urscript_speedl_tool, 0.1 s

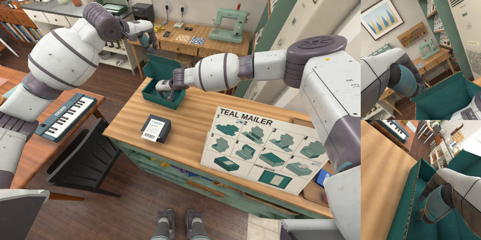R -95 621 601, 4 98 21, -83 -8 54, 12, tips 21 36 153, 23 81 155, 8 55 93. L -129 337 647, 23 93 30, -43 37 -82, 0, tips 21 -48 154, 25 -65 155, 8 -55 93. Base. Head 0 56. Camera 646, 0 83 56, 100 0 0

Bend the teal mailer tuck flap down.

speedl(in_tool([0.000, 0.000, 0.000, 0.00, 0.00, 0.00]), a=5) # right
rq_move(217) # right
set_thumb([0.000, 0.000, 0.000]) # right
set_index([0.000, 0.000, 0.000]) # right
set_middle([0.000, 0.000, 0.000]) # right
speedl(in_tool([-0.009, 0.028, 0.070, 0.00, 0.00, 0.00]), a=5) # left
rq_move(255) # left
set_thumb([0.019, -0.082, -0.043]) # left
set_index([0.022, 0.090, -0.053]) # left
set_middle([0.000, 0.000, 0.000]) # left
set_base([0.000, 0.000, 0.00])
set_head([0.00, 0.00])
